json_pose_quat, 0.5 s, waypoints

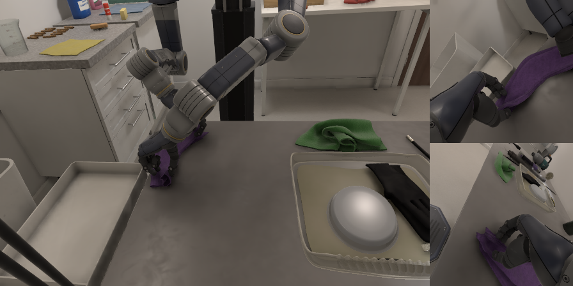R 371 -108 791, 0 0 -100, 28 96 0, 25, tips 15 26 125, 24 68 126, 6 65 125, -10 40 65, -21 39 57. L 552 -151 791, 10 -2 -100, 20 98 0, 29, tips 15 -24 124, 24 -67 125, 6 -69 125, -10 -41 63, -21 -40 58. Base. Camera 1062 78 1267, -79 -14 -60, -11 99 -8
{"right": {"position": [0.371, -0.108, 0.791], "rotation": [0.002, -0.143, -0.990, 0.000], "gripper": 0.025, "thumb": [0.015, 0.026, 0.125], "index": [0.024, 0.068, 0.126], "middle": [0.006, 0.065, 0.125], "ring": [-0.010, 0.040, 0.065], "little": [-0.021, 0.039, 0.057]}, "left": {"position": [0.552, -0.151, 0.791], "rotation": [0.049, 0.102, 0.994, -0.005], "gripper": 0.029, "thumb": [0.015, -0.024, 0.124], "index": [0.024, -0.067, 0.125], "middle": [0.006, -0.069, 0.125], "ring": [-0.010, -0.041, 0.063], "little": [-0.021, -0.040, 0.058]}, "base": [0.000, 0.000, 0.000]}

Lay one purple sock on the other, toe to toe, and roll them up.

{"right": {"position": [0.370, -0.108, 0.795], "gripper": 0.032, "thumb": [0.015, 0.022, 0.125], "index": [0.023, 0.072, 0.125], "middle": [0.006, 0.072, 0.126], "little": [-0.021, 0.040, 0.060]}, "left": {"position": [0.552, -0.150, 0.796], "gripper": 0.036, "thumb": [0.015, -0.022, 0.125], "index": [0.023, -0.072, 0.125], "middle": [0.006, -0.072, 0.125], "ring": [-0.010, -0.041, 0.066], "little": [-0.021, -0.039, 0.059]}}
